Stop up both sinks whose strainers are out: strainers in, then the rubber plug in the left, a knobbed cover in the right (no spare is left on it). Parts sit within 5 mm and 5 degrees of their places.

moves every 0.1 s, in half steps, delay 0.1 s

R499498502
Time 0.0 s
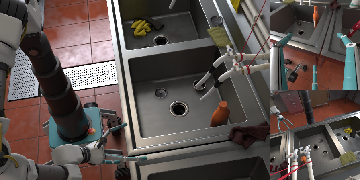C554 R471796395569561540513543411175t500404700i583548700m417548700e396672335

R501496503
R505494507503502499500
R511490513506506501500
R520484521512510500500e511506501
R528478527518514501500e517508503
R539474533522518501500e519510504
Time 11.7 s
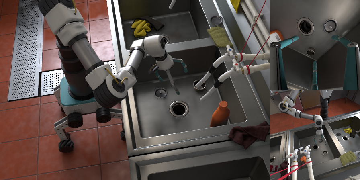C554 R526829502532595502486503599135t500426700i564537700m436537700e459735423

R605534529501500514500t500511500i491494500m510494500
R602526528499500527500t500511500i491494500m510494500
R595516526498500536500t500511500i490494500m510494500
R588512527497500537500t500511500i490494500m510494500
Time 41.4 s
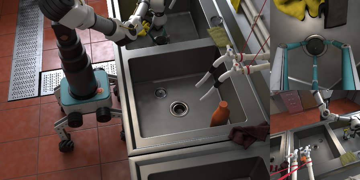C554 R510856604502600500599498515068t500462699i535521700m463522700e465764525

Rt500496500i503501500m498501500
Rt500492500i503502500m497502500
Rt500491500m499501500
Rt500492500i502501500m499500500
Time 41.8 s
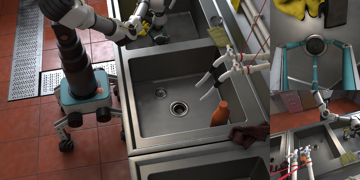C554 R510856604503600500599497515076t500457699i538523699m461523699e465764525

Rt500495501
R497496501
R497492501
R500484500t500499500
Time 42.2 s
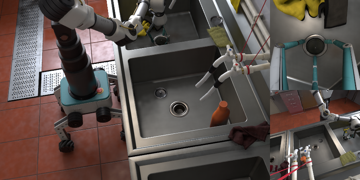C554 R510856604503600500599498515081t500451700i540523699m460523699e465764525

R502470501t500502500
R502460501t500503500
R500458500t500503500
R497466501
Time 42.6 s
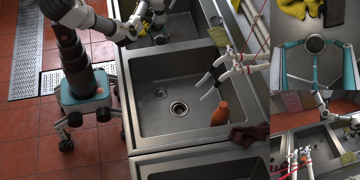C554 R510853604503600500599497515080t500452700i540523699m460523699e466764524

R497478501
hold
hold
hold
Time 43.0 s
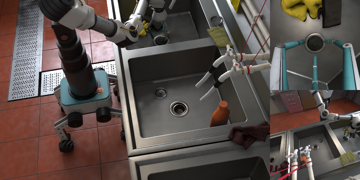C554 R510849604503600500599497515079t500453700i540523699m460523699e467764523

R496480495t500503500i498498500m502499500
R492458486504498498500t500508500i493496500m507496500
R489430471509496492500t500512500i490494500m510494500
R484412454516494484500t500512500i490494500m510494500e503526394
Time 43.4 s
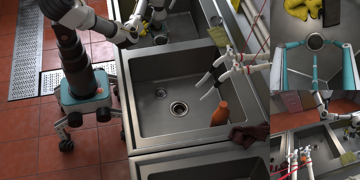C554 R509845603503600501599496515069t500459700i536521699m464521699e467764521

R486400439522492478500t500512500i490494500m510494500e498528366
R488396427526492474500t500513500i490494500m510494500e491524353
R496394417526490471500t500511500i490494500m510494500e489514353
R504394412520490472500t500506500i496498500m504498500e493502363
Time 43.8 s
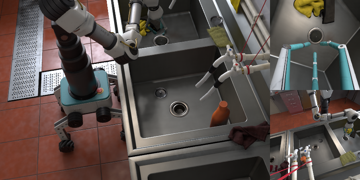C554 R509826592518597517596479518034t500478700i521512699m479512699e466770494

R513398408510490478500t500503500i496498500m504498500e504486383
R521404406502490485500t500505499i495497499m504498499
R527410403494490490500t500512496i486492495m513492495
R534416400491488492500t500501500i498499500m502499500
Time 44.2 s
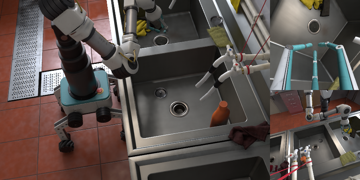C554 R512810576527594522592468523017t500486698i513507698m486508698e467767476

R538426395487488495500t500495501i504502502m497502502
R541434390485488494500
R545444388485488494500e520446415
R547456384485488494500e513444408
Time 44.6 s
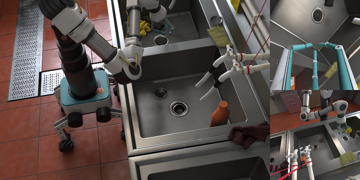C554 R519800560529594518589466530025t500481699i516509700m484509699e470762467

R549468381485488494500
R550482379485488494500
R545498376485488494500
R540516376484488496500
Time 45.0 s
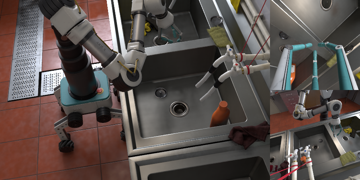C554 R527795540532594513585466539025t500481699i517509700m484510700e471753452

R528538381484488496500
R516558387484488496500
R497578400486488497500
R478594412487490499500
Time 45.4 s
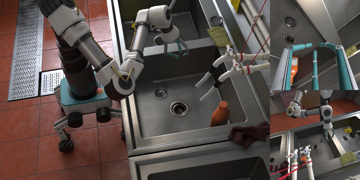C554 R532804517533594506581468549025t500481699i517509700m483510700e463746434

R460604432490490501500e445490451
R447608447491490504500
R438606463494488515500
R433604476493490528500
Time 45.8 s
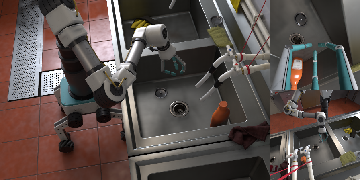C554 R525822507530595503578473556025t500481699i517509700m483510700e455745428

R433598485494490538500
R435592493494492543500
R438582500495492536500
R445572504497494530500
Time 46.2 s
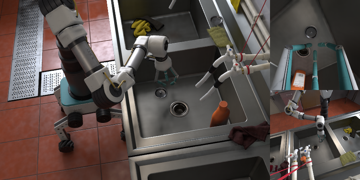C554 R513838505509600501579492561025t500481699i517509700m483510700e455748430

R456558505498496520500
R470544504
R482526504
hold
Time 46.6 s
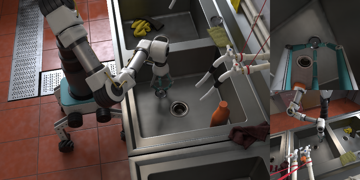C554 R506847505500600500579500562025t500481699i517509700m483510700e455751433

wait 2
R500498500
hold
R500508500
R499522502
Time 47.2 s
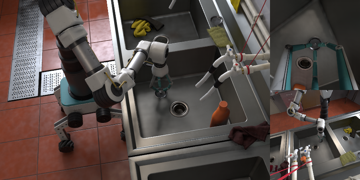C554 R506848505500600500579500562025t500481699i517509700m483510700e454751433

R499536502
R499538502
R500532500498500499500
R498522499
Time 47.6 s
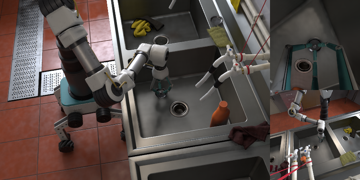C554 R506853505500600500578500562025t500481699i517509700m483510700e454753435

R497514501
hold
hold
R499498502
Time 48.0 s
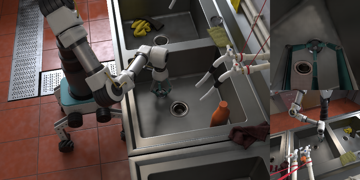C554 R506856505500600500578500562025t500481699i517509700m483510700e454755436

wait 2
Rt500504500i495498500m504497500
hold
Rt500504500i495497500m504497500
Rt500504500i496497500m505498500
